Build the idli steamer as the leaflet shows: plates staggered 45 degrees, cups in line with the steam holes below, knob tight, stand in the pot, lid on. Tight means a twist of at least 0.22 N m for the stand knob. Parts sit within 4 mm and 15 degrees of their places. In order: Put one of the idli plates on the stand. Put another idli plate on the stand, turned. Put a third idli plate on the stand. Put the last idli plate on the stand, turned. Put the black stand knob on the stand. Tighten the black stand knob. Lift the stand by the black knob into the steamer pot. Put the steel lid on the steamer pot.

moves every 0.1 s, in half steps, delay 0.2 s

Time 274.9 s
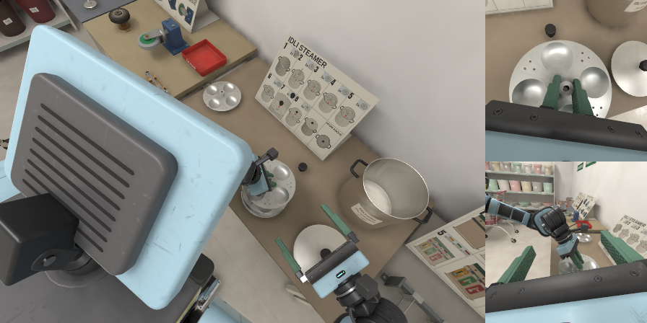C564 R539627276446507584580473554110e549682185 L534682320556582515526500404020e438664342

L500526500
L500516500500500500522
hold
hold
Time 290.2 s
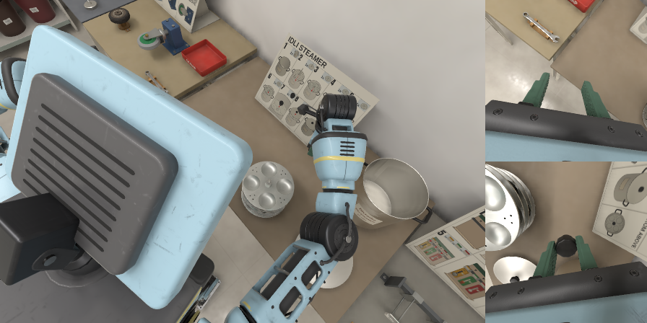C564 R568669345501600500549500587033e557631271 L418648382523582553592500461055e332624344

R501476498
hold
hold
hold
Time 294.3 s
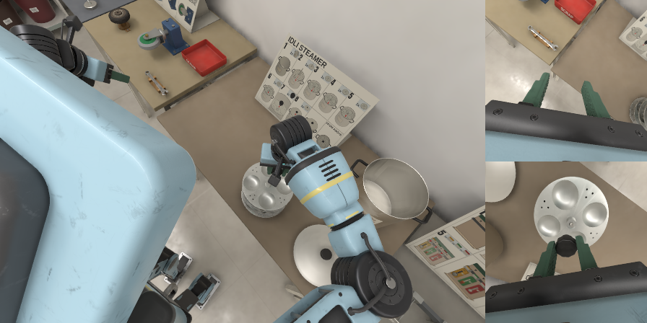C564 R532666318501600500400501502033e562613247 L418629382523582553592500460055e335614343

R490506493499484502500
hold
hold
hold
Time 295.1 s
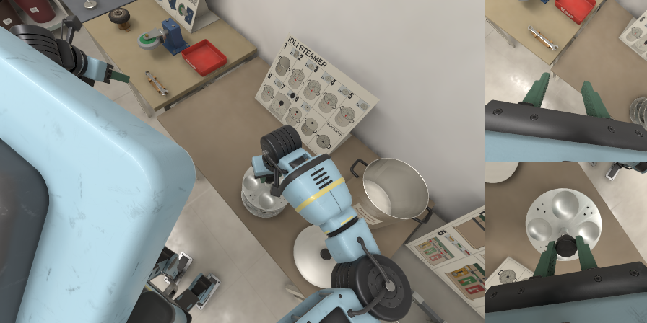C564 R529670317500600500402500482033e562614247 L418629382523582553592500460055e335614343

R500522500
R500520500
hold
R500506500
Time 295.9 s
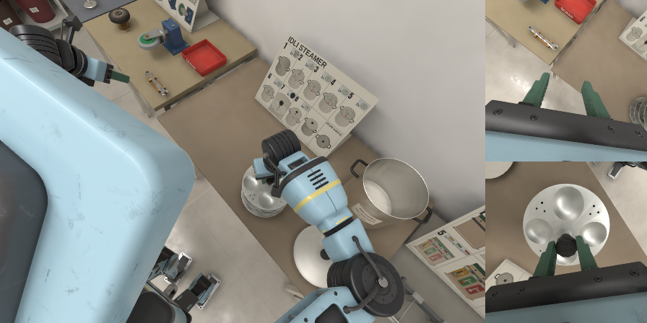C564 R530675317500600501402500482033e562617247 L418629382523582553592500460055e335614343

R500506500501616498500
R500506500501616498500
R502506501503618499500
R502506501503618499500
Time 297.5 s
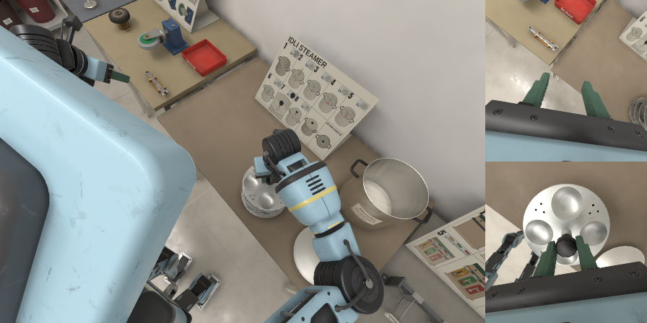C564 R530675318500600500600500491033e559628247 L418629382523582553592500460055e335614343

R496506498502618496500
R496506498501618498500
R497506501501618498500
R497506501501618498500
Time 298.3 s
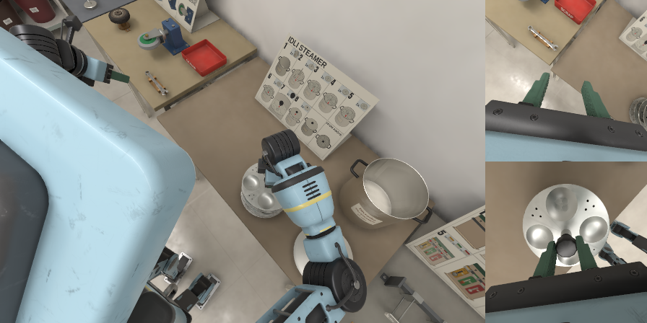C564 R530675317500600500473500404033e555636247 L418629382523582553592500460055e335614343

R497506501503568499500
R499506502501526498500
hold
hold
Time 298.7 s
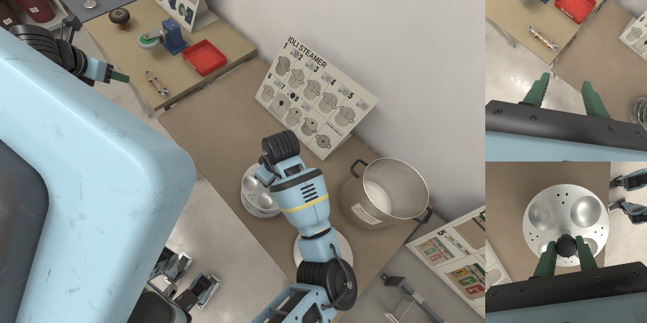C564 R530675317500600500428500431033e553639247 L418629382523582553592500460055e335614343

R499506502501500498511
hold
hold
R500498500
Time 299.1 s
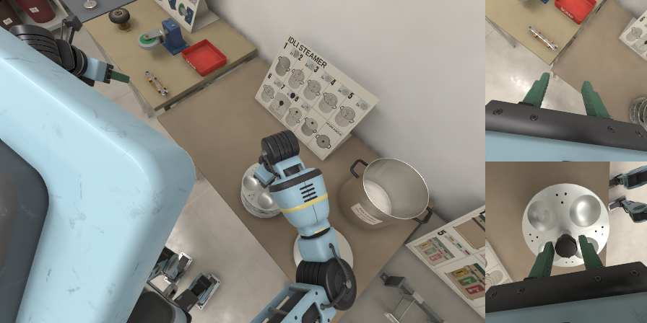C564 R530676318501600500428500431044e553640247 L418629382523582553592500460055e335614343

R500498500500492500500
R500498500500452500500e517472497
R502498501499408502500
R503496499499390502500e519464498
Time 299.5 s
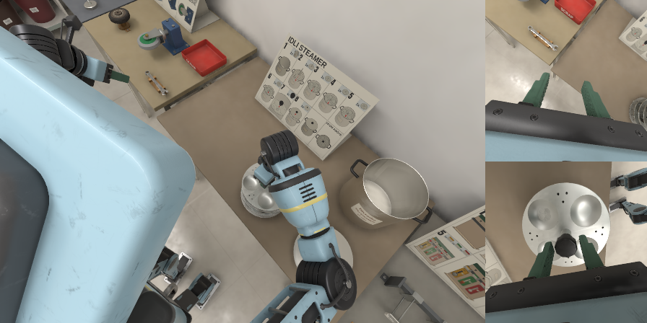C564 R529676318501600500439501421044e555637247 L418629382523582553592500460055e335614343

R500498500497386501500
R500498500498384499500
R500500500499384502500
R500500500499386502500
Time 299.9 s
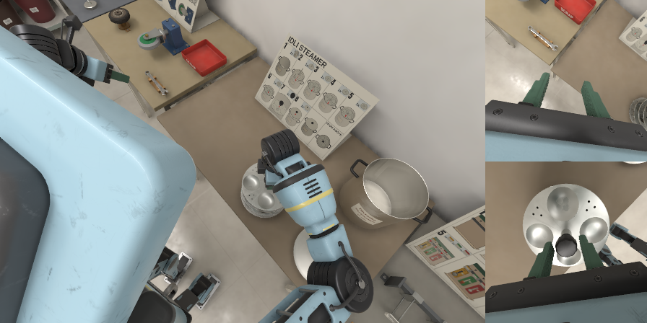C564 R530675318501600500520500402044e558631247 L418629382523582553592500460055e335614343

R500500500500386500500
R500502500498384499500
R502500501498386499500
R500500500497386501500
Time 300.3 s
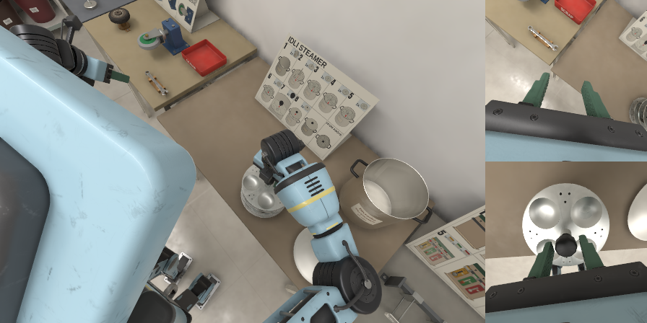C564 R530675317501600500588499452044e559627247 L418629382523582553592500460055e335614343

R500500500497384501500
R500500500499384502500
R500500500499386502500
R500498500498386499500
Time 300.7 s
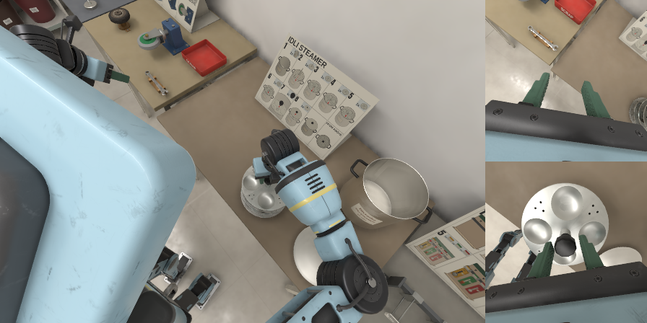C564 R530675318500600500593500536044e560624247 L418629382523582553592500460055e335614343

R500500500498384499500
R500500500499384502500
R500500500497386501500
R500500500498386499500
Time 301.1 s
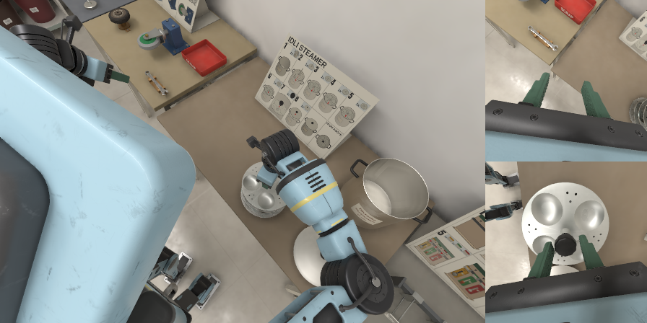C564 R530675318501600500532500595044e561621247 L418629382523582553592500460055e335614343

R500500500498384499500
R502500501497384501500
R500500500497386501500
R500500500499386502500
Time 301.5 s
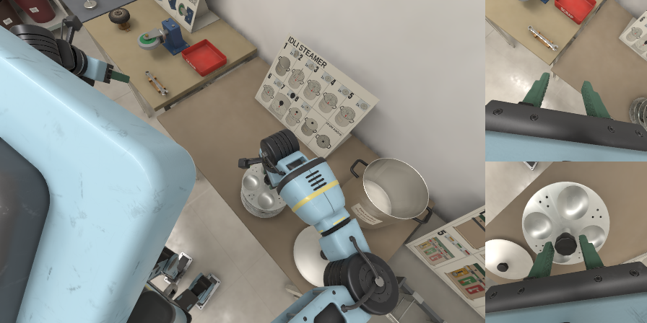C564 R530675318501600500449500586044e561619247 L418629382523582553592500460055e335614343

R500500500500384500500
R501500498498384499500
R500500500498394499480
R502500501498434499500
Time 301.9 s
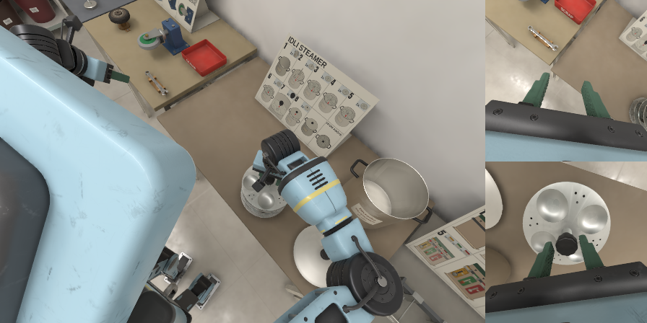C564 R530675317501600500401501516044e562617247 L418629382523582553592500460055e335614343

R500500500498476499500
hold
R502500501500508500500 L500500500
R502502501500546500500
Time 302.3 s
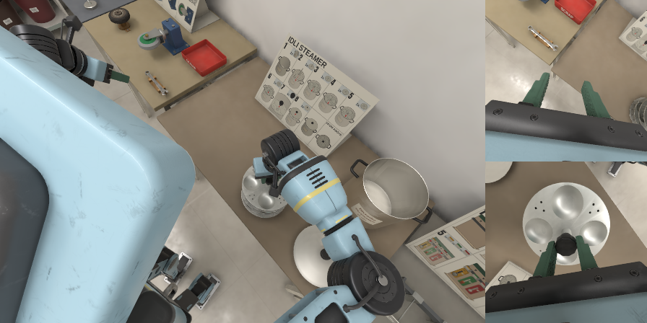C564 R530675317500600500401501486033e562616247 L418629382523582553592500460055e335614343

R500502500500588500500
R500504500503606499500
R500504500503608499500
R500504500503610499500e498504499
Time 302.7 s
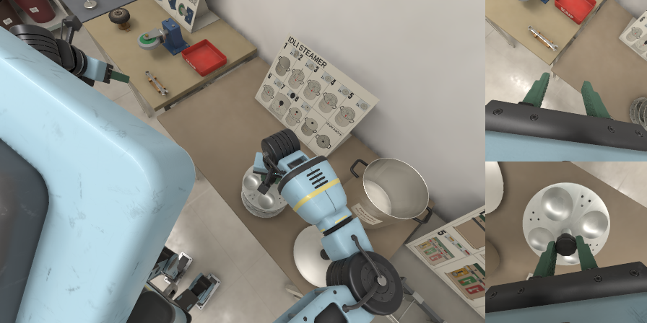C564 R530675318501600500408501539033e562617247 L418629382523582553592500460055e335613343

R500504500503610499500
R498504499503608499500
R498504499502608501500
R498504499502610501500
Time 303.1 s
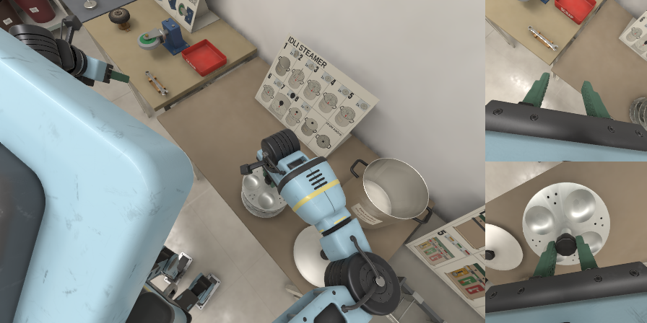C564 R530675317501600500467501594033e561619247 L418629382523582553592500460055e335613343

R497504501503610499500
R497504501503608499500
R497504501504608500500
R497506501505610498500
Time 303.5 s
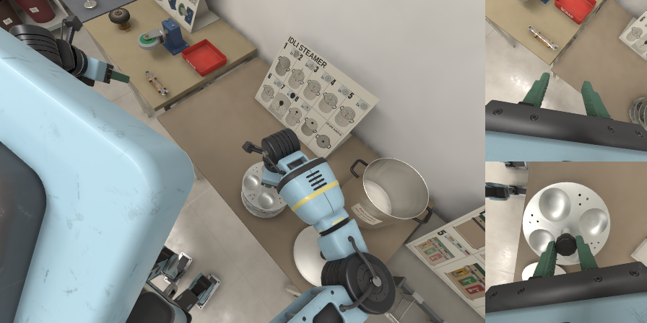C564 R530675317500600499547501589033e561621247 L418629382523582553592500460055e335613343

R499506502504608497500
R499504502503608499500
R499504502504610497500
R499506502504608497500
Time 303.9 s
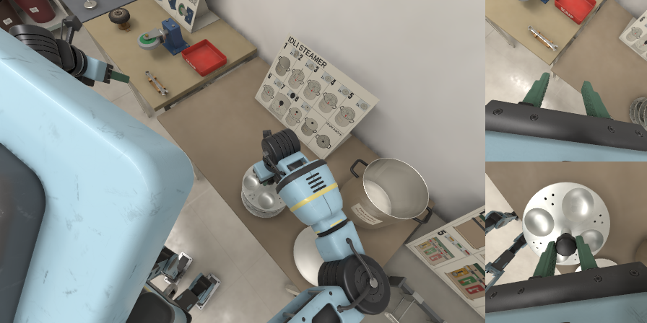C564 R530675317500600499597500526033e560624247 L418629382523582553592500460055e335613343

R499506502504608497500
R499506502504608497500
R499506502502610496500
R500506500501610498500
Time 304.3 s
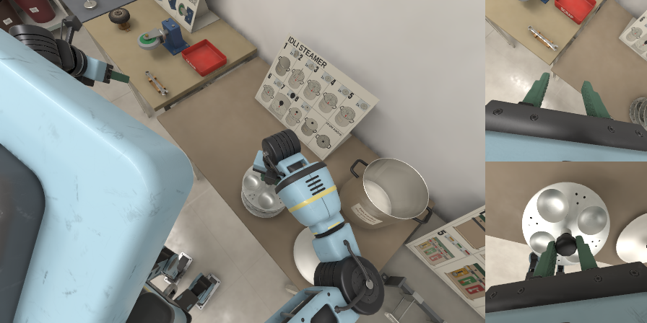C564 R530675317500600500585500447033e559627246 L418629382523582553592500460055e335613343

R500506500501608498500
R498506499501608498500
R498506499501610498500
R498506499501610498500
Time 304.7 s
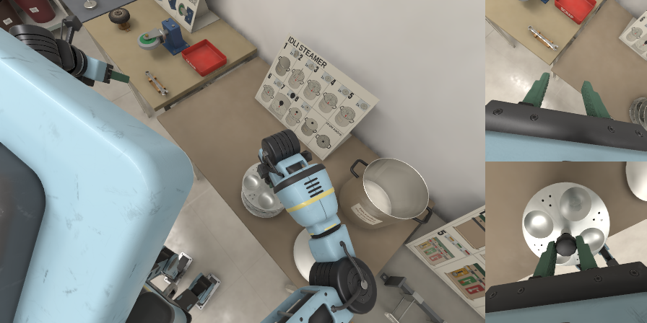C564 R530675318500600500518500402033e558631246 L418629382523582553592500460055e335613343

R498506499503608499500
R498506499503608499500
R498506499501602498500
R498506499501564498500
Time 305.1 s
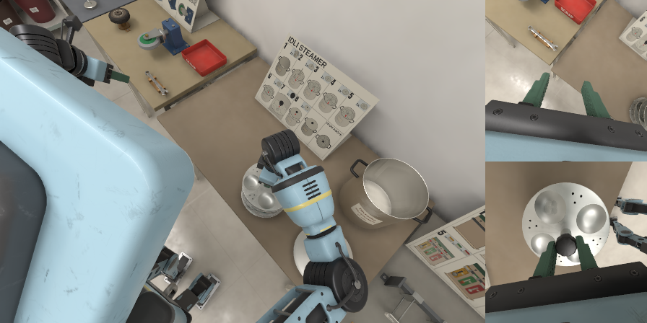C564 R530675318500600500440500420033e555636247 L418629382523582553592500460055e335613343

hold
hold
R498506499501500498500
hold
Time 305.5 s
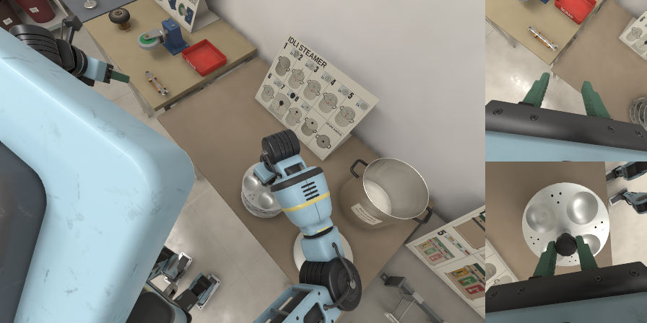C564 R530675318500600500420500440033e555637247 L418629382523582553592500460055e335613343

hold
R498506499501498498511
hold
hold
hold
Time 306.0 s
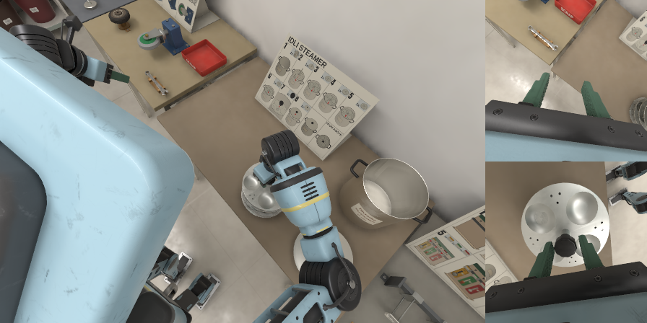C564 R530676317501600500420500440044e554638247 L418629382523582553592500460055e335613343

R500500500500492500500
R500500500500452500500
R500498500499408502500
R500496500499388502500
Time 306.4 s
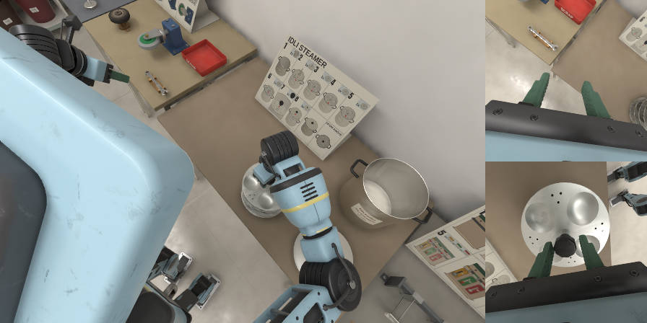C564 R530676317501600500430501428044e555637246 L418629382523582553592500460055e335613343

R500498500498386499500
R500500500498386499500
R502498501497386501500
R502498501499386502500
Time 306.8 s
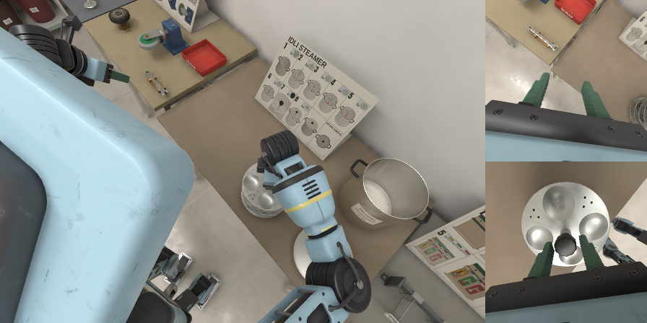C564 R530676317501600500508500400044e557632246 L418629382523582553592500460055e335613343

R500500500499384502500
R500500500498384499500
R500500500498384499500
R500500500499386502500
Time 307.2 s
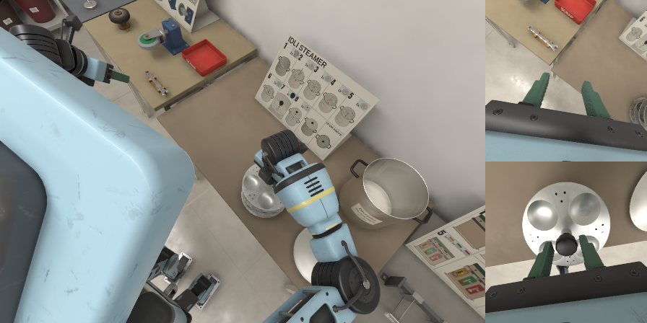C564 R530676318501600500582499442044e559628247 L418629382523582553592500460055e335613343

R500500500499386502500
R500500500498384499500
R500500500498384499500
R500500500497386501500
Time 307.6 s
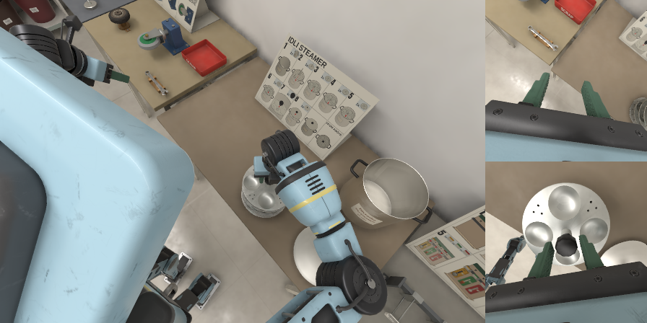C564 R530675318501600500597499525044e560624247 L418629382523582553592500460055e335613343

R500500500497386501500
R500500500499384502500
R500500500499384502500
R502500501498386499500
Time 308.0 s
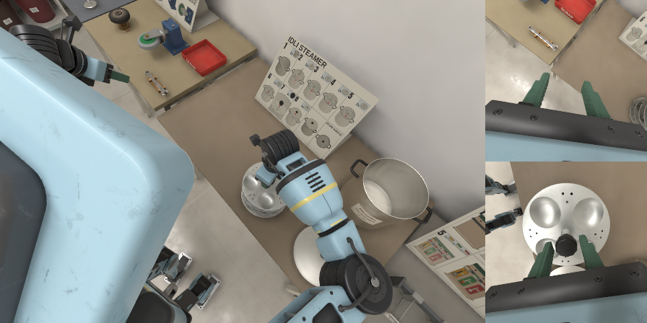C564 R530676317500600500543500590044e561622247 L418629382523582553592500460055e335613343

R502500501498386499500
R500500500497384501500
R500500500497384501500
R500500500498386499500
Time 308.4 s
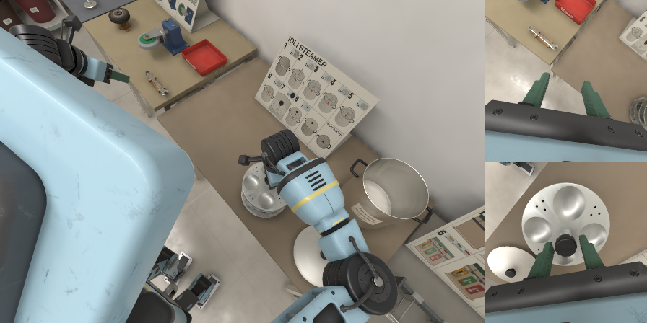C564 R530675318501600500459500591044e561619247 L418629382523582553592500460055e335613343

R500500500500386500500
R500500500497384501500
R500500500497392501480
R500500500500434500500
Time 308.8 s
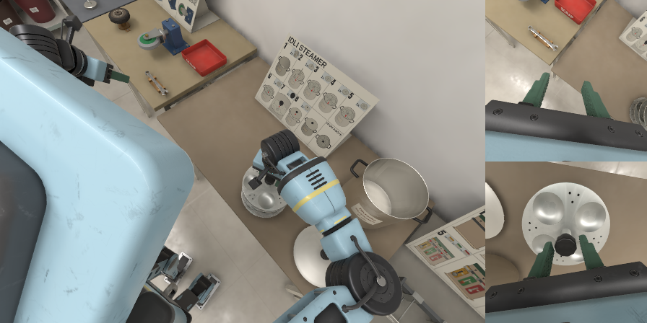C564 R530676317501600500404501528044e562617247 L418629382523582553592500460055e335613343

R501500498500476500500
hold
R500500500500508500500
R500502500500548500500
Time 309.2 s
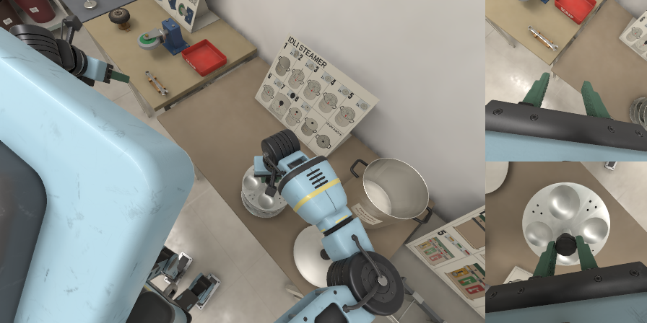C564 R530676318500600500400500498033e562616247 L418629382523582553592500460055e335613343

R500502500500592500500
R500504500503612499500
R500504500503614499500
R500506500503614499500e500506500
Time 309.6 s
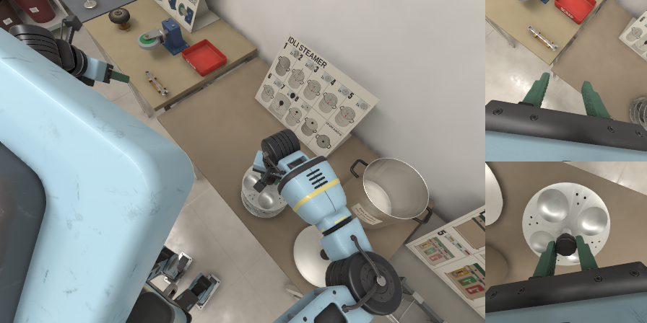C564 R530676318501600500415500552033e561618247 L418629382523582553592500460055e335613343

R500506500503614499500
R500506500503614499500
R500506500503616499500
R499506502503616499500
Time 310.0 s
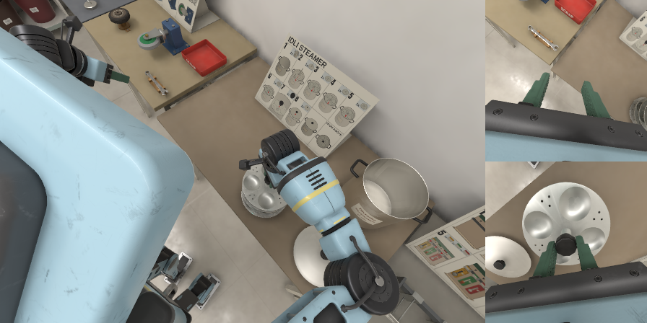C564 R530676317501600499484501599033e561619247 L418629382523582553592500460055e335613343

R499506502504614500500
R499506502504614500500
R499506502504614497500
R499506502504614497500
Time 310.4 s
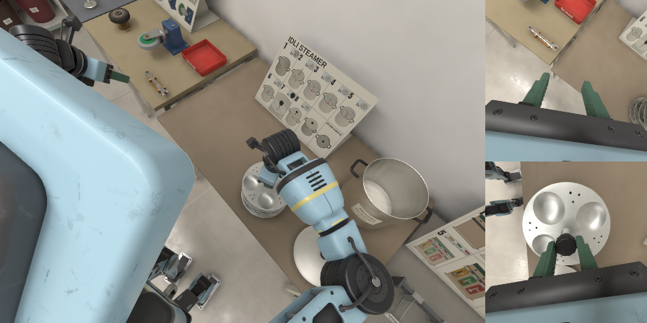C564 R530676317500600499565501576033e561622247 L418629382523582553592500460055e335613343

R499506502504614497500
R499506502504616497500
R499506502504616497500
R499506502504614497500
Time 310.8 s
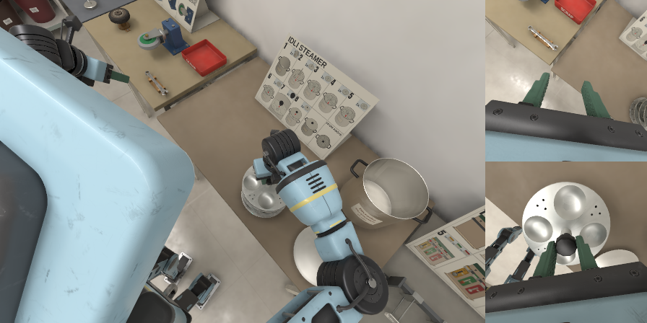C564 R530676317500600499600500499033e560625247 L418629382523582553592500460055e335613343

R499506502502614496500
R499506502501614498500
R499506502501616498500
R500506500501614498500
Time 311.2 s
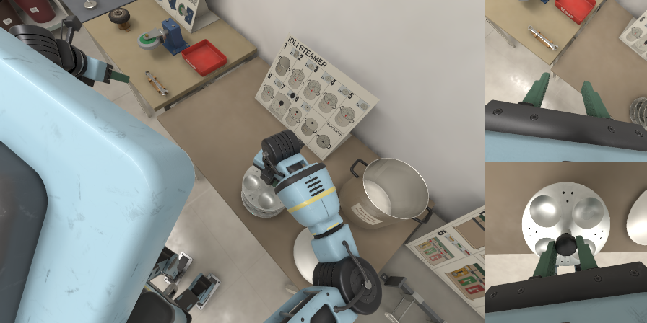C564 R530676317500600500564500423033e559629246 L418629382523582553592500460055e335613343

R500506500501614498500
R500506500501616498500
R500506500501616498500
R498506499502614496500
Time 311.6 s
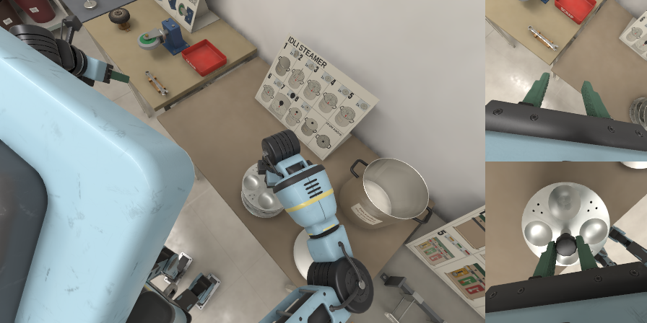C564 R530676318500600500483500401033e557633246 L418629382523582553592500460055e335613343

R498506499502606496500
R498506499501566498500
R498506499501524498500
hold
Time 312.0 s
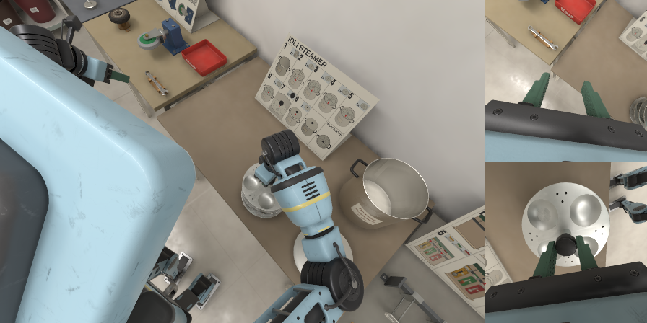C564 R530676318500600500422500437033e555637247 L418629382523582553592500460055e335613343

hold
R498506499501498498510
hold
hold
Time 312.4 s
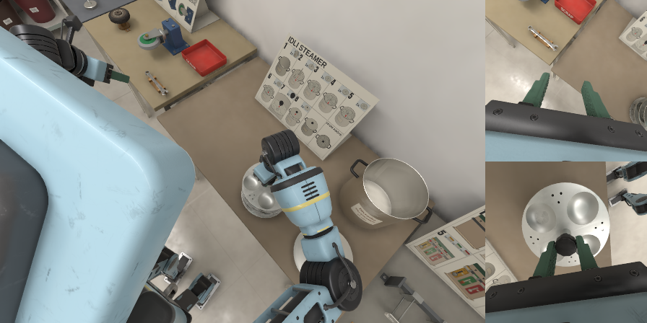C564 R530676317500600499421500439037e555637247 L418629382523582553592500460055e335613343

hold
R500500500500492500500
R500500500500452500500
R502498501499408502500
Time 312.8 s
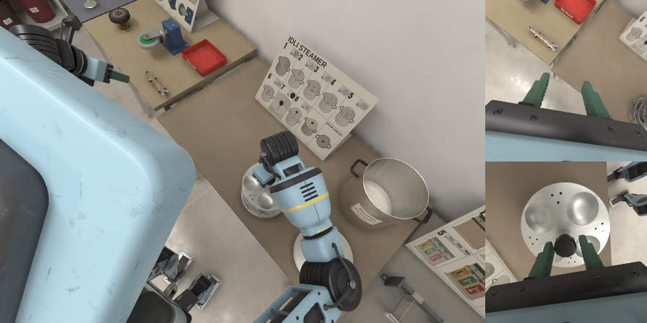C564 R530676317501600500423501436043e555637247 L418629382523582553592500460055e335613343

R501496503499388502500
R500498500498386499500
R500500500498386499500
R500500500497384501500
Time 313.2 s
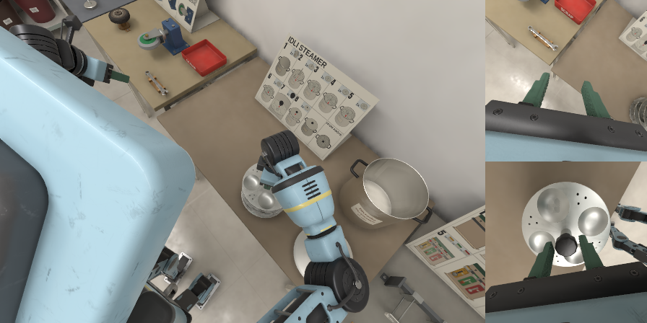C564 R530676318501600500488500401043e557633246 L418629382523582553592500460055e335613343

R500498500499384502500
R500500500499386502500
R500500500497386501500
R502500501498384499500
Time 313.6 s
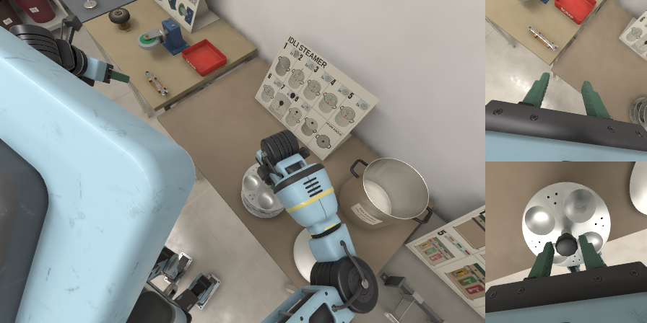C564 R530676318500600500568500427043e559629246 L418629382523582553592500460055e335613343

R502500501500384500500
R501500498499386502500
R500500500497386501500
R500500500498384499500
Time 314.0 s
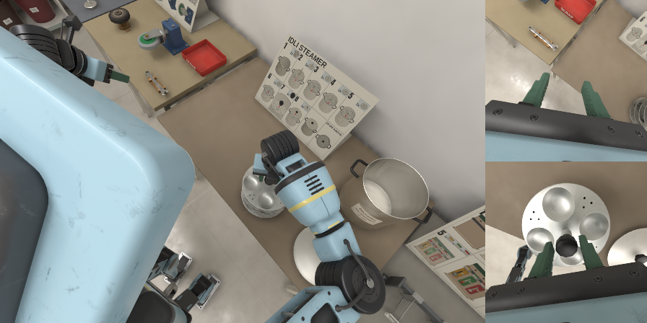C564 R530676317501600500600499505043e560625246 L418629382523582553592500460055e335613343

R500500500500384500500
R500500500499386502500
R500500500497386501500
R500500500498384499500
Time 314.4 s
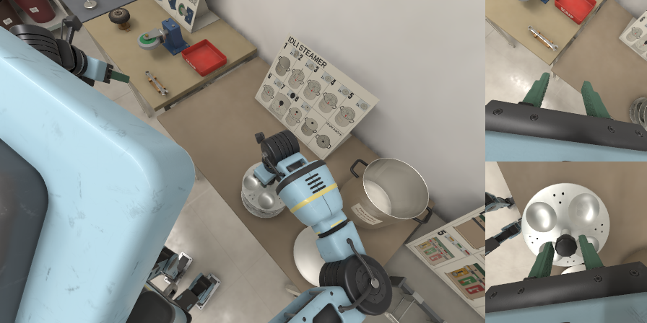C564 R530676318500600501560499580043e561622246 L418629382523582553592500460055e335613343

R500500500498386499500
R500500500497386501500
R502498501497386501500
R500500500498384499500
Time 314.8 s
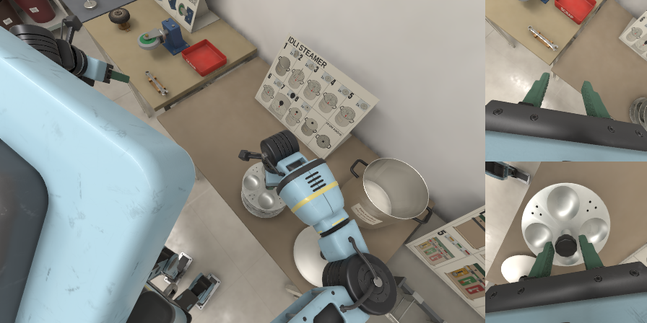C564 R530676318501600500478500598043e561620247 L418629382523582553592500460055e335613343

R500502500498384499500
R500500500497386501500
R500500500497386501500
R500500500499392502480
